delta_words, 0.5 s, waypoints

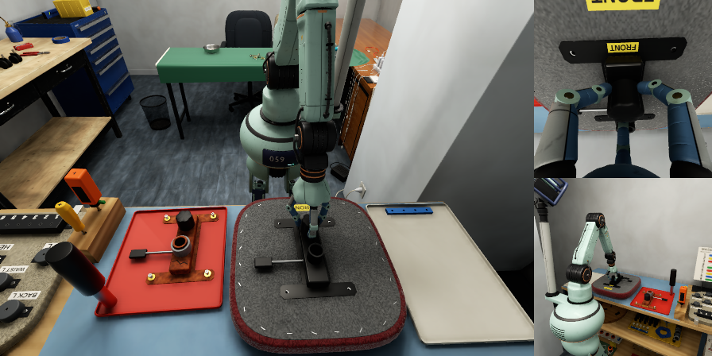R 118 556 413, 3 97 -23, 88 -14 -46, 42, tips 0 -26 146, 26 16 146, -26 16 147. Base. Camera 679, 1 68 73, 100 -1 0

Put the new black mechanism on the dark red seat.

R up 12 tipnear 1 close 15t500519492i466485481m537484474 B500500500
